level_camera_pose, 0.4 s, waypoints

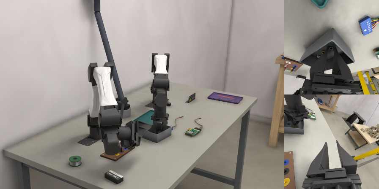R 32 566 1313, 87 31 39, 50 -58 -64, 28. L 99 703 1572, 0 98 -21, 100 0 -2, 18. Camera 720, 1 31 95, 100 -2 0
R508641578587531539550442436028 L525676643500598479600500498018

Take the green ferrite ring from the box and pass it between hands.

R508642578587531539550441436028 L525676643499598480600500498011
